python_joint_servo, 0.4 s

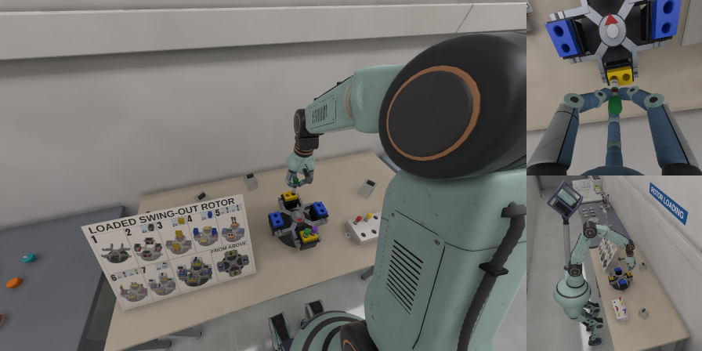R joints 6 12 107 2 52 -57, 435 -47 186, 2 1 -100, 65 76 2, 11, tips 0 -12 146, 12 7 146, -13 7 146. Torso joints 255. Base. Camera 51 189 683, 66 -18 -73, -27 -96 0
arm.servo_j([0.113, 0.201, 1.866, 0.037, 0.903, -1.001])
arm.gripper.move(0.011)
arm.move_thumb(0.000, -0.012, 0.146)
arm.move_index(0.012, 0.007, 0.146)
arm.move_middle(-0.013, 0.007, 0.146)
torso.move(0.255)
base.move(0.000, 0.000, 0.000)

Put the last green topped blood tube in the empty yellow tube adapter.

arm.servo_j([0.111, 0.269, 1.915, 0.041, 0.786, -1.005])
arm.gripper.move(0.000)
arm.move_thumb(0.000, -0.007, 0.144)
arm.move_index(0.005, 0.003, 0.142)
arm.move_middle(-0.005, 0.002, 0.142)
